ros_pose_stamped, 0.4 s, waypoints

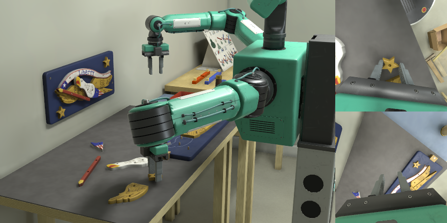R 619 -283 231, -1 0 -100, -75 -67 0, 36. L 361 296 27, 0 0 -100, -75 66 0, 42. Base. Camera -251 1619 715, 37 -88 -31, -92 -39 0
right_pose: {position: {x: 0.6192, y: -0.2825, z: 0.2309}, orientation: {x: 0.913, y: -0.408, z: -0.003, w: 0.000}}
right_gripper: {position: 0.0358}
left_pose: {position: {x: 0.3611, y: 0.2958, z: 0.0272}, orientation: {x: 0.414, y: -0.910, z: 0.000, w: 0.002}}
left_gripper: {position: 0.0424}
base: {forward: 0.0000, left: 0.0000, turn_left: 0.000}

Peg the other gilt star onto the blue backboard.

right_pose: {position: {x: 0.6187, y: -0.2822, z: 0.2313}, orientation: {x: 0.913, y: -0.408, z: -0.003, w: 0.000}}
left_pose: {position: {x: 0.3588, y: 0.2508, z: 0.0926}, orientation: {x: 0.414, y: -0.910, z: 0.000, w: 0.002}}
left_gripper: {position: 0.0326}
base: {forward: -0.0001, left: 0.0002, turn_left: 0.000}
